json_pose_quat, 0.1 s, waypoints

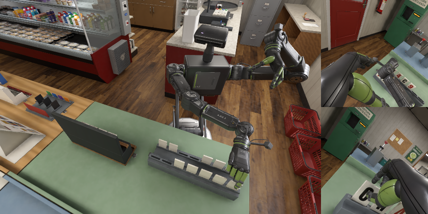R 739 3 131, 52 -22 -82, 76 -33 57, 10, tips 15 29 125, 15 65 125, 6 43 74, -10 41 66, -21 40 59. L 377 146 398, 41 -73 -55, -83 -55 10, 96, tips 15 12 123, 21 -106 124, 4 -106 125, -13 -107 122, -28 -104 102. Base. Camera 959 -305 787, -70 0 -71, -1 100 0
{"right": {"position": [0.739, 0.003, 0.131], "rotation": [0.248, 0.798, 0.525, 0.164], "gripper": 0.010, "thumb": [0.015, 0.029, 0.125], "index": [0.015, 0.065, 0.125], "middle": [0.006, 0.043, 0.074], "ring": [-0.010, 0.041, 0.066], "little": [-0.021, 0.040, 0.059]}, "left": {"position": [0.377, 0.146, 0.398], "rotation": [0.265, 0.785, -0.396, 0.396], "gripper": 0.096, "thumb": [0.015, 0.012, 0.123], "index": [0.021, -0.106, 0.124], "middle": [0.004, -0.106, 0.125], "ring": [-0.013, -0.107, 0.122], "little": [-0.028, -0.104, 0.102]}, "base": [0.000, 0.000, 0.000]}

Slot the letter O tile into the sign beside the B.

{"right": {"position": [0.739, 0.003, 0.124], "rotation": [0.244, 0.798, 0.525, 0.166], "gripper": 0.007, "thumb": [0.016, 0.034, 0.124], "index": [0.016, 0.062, 0.124], "middle": [0.006, 0.044, 0.073]}, "left": {"position": [0.377, 0.147, 0.398], "rotation": [0.264, 0.785, -0.396, 0.396]}, "base": [0.000, 0.001, 0.000]}
